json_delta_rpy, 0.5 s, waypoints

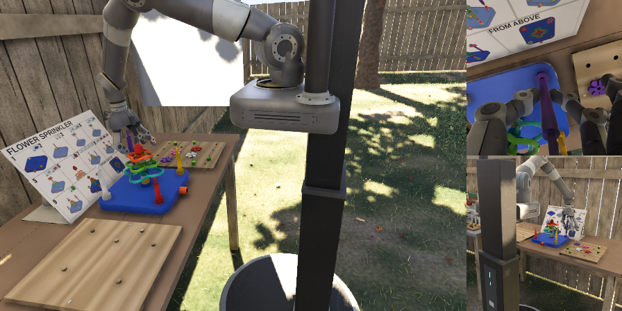R 649 11 110, -1 -4 -100, -18 -98 5, 10, tips 0 -17 175, 30 95 176, 0 16 178, -30 98 175. Base. Camera -104 833 559, 32 -84 -43, -94 -33 -5

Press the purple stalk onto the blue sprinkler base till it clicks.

{"arm": {"position": {"x": 1.4, "y": 2.6, "z": -8.2}, "rotation": {"roll": -1.7, "pitch": 0.6, "yaw": 0.0}, "grip": 0.00, "thumb": {"thumb_x": 0.0, "thumb_y": 26.0, "thumb_z": -13.7}, "index": {"index_x": 0.0, "index_y": -0.1, "index_z": 0.0}, "middle": {"middle_x": 0.0, "middle_y": -40.0, "middle_z": -23.9}, "ring": {"ring_x": 0.0, "ring_y": 0.1, "ring_z": 0.0}}}
